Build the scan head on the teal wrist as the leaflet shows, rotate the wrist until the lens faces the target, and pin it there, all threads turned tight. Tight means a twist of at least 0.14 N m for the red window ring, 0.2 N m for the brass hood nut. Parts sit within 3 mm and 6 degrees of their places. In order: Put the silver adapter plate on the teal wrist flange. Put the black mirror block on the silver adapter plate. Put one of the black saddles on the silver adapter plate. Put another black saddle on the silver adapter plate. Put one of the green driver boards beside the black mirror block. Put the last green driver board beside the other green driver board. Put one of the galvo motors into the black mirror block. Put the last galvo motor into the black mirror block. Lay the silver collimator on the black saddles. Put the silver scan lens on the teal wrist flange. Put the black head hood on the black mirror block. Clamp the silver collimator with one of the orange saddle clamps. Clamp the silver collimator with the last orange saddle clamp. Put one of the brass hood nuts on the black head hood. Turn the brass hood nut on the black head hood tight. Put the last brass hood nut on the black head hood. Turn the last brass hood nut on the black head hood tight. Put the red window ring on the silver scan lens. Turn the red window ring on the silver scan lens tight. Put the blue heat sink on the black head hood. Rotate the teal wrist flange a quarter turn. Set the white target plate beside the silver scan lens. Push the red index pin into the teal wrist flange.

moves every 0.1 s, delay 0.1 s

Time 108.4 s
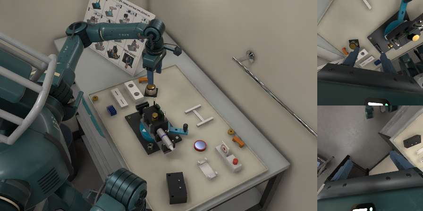C546 R486700333500600500512500599110e441656273 L496732510500600500466500406063e423697523

L492540543501485500500e484511499
L494547533501487500500
L496546521501491500500
L497540511501495500500
L499528504
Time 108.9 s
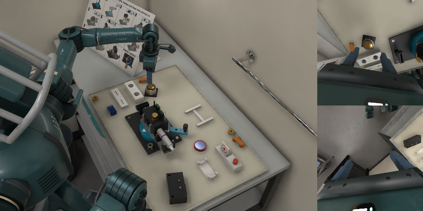C546 R486700333500600500512500599110e441656273 L493754528499600500489500401063e418700523

L500516501
L500507500
hold
hold
hold
